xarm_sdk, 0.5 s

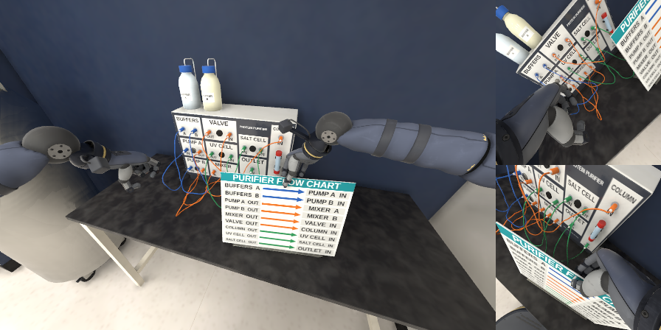R 551 -85 280, -26 27 -93, 97 7 -25, 0, tips 15 39 124, 21 55 125, 4 53 126, -12 51 121, -28 53 109. L 508 347 289, 10 -1 -99, -90 43 -9, 21, tips 17 -22 106, 17 -72 108, 7 -43 74, -10 -40 66, -21 -39 59. Base. Head 4 34. Camera 138 6 624, 82 6 -56, 7 -100 0
right.set_servo_cartesian([551.4, -85.4, 280.0, -164.9, -16.2, 90.1])
right.set_gripper_position(0)
right.move_thumb(15.2, 39.2, 124.2)
right.move_index(20.6, 54.5, 125.3)
right.move_middle(4.0, 52.8, 125.9)
right.move_ring(-12.1, 50.9, 120.6)
right.move_little(-27.6, 53.2, 108.5)
left.set_servo_cartesian([508.5, 346.7, 289.0, -174.6, 2.1, -115.2])
left.set_gripper_position(184)
left.move_thumb(16.8, -21.7, 106.1)
left.move_index(16.6, -71.9, 107.5)
left.move_middle(6.6, -43.2, 73.9)
left.move_ring(-9.9, -40.2, 65.7)
left.move_little(-21.0, -39.3, 59.3)
base.move(0.0, 0.0, 0.0)
head.move(3.9, 34.4)

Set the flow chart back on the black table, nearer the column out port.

right.set_servo_cartesian([550.6, -85.5, 278.1, -164.8, -16.1, 90.1])
right.set_gripper_position(199)
right.move_thumb(15.1, 25.3, 124.3)
right.move_index(20.8, 69.3, 124.6)
right.move_middle(3.9, 70.3, 125.2)
right.move_ring(-12.1, 66.1, 121.6)
right.move_little(-29.5, 68.3, 109.5)
left.set_servo_cartesian([508.3, 346.5, 289.2, -174.6, 2.1, -115.2])
left.set_gripper_position(187)
left.move_thumb(16.1, -21.6, 106.3)
left.move_index(16.5, -72.1, 107.4)
left.move_middle(6.6, -43.4, 73.6)
left.move_ring(-9.9, -40.2, 65.8)
left.move_little(-20.8, -39.4, 59.4)
base.move(0.1, 0.0, 0.0)
head.move(3.8, 34.5)
